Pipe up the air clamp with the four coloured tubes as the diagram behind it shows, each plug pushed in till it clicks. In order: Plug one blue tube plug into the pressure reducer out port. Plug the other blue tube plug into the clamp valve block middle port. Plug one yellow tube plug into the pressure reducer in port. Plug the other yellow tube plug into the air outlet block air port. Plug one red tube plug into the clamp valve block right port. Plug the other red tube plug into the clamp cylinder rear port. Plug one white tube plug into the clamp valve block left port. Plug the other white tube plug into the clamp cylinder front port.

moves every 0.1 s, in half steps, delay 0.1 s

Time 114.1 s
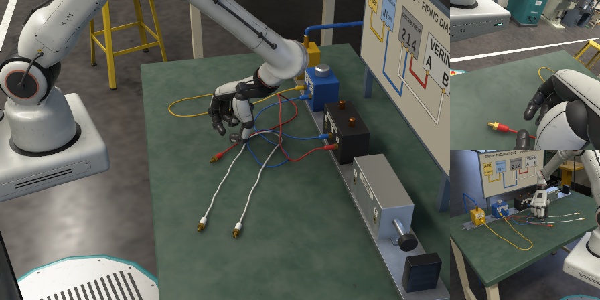C535 R496721569486598486437502577008t524545655i525588656m509562605r486557594l470555584e446599557

R490508493500500500500
R480520486500498500500
R470536479
R470546476501496499500
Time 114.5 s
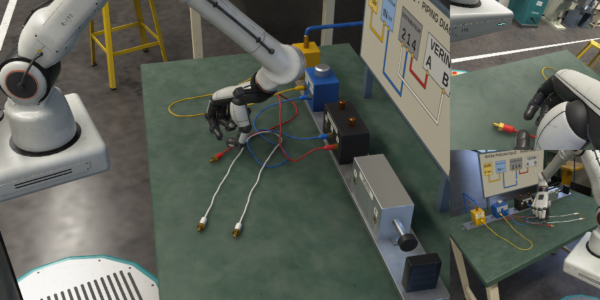C535 R493725566486598486436502577008t524545655i525588656m509562605r486557594l470555584e446599556

R477544483
R489532492
R496516499
hold
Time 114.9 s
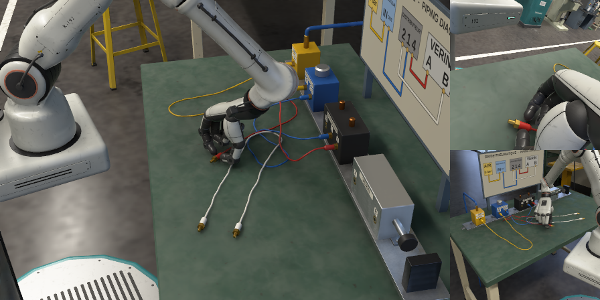C535 R490733564486598486435501576008t524546654i525588656m509562605r486557594l470555584e448601555

R499500501500500500500
hold
Rt500502500i500498500
Rt500504500i501495500
hold
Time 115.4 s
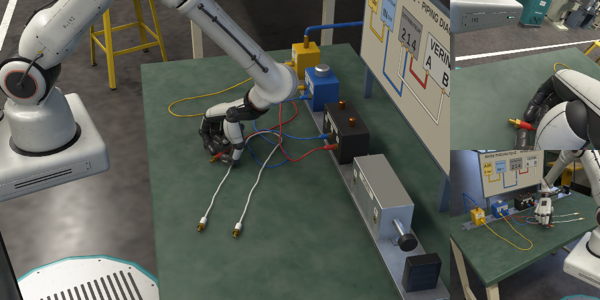C535 R490733564486598486435501576005t525548654i525586656m509562605r486557594l470555584e448601555

Rt500503500i501495500
Rt500502501i500496501
Rt500502501i500496501
Rt500498500i499500500
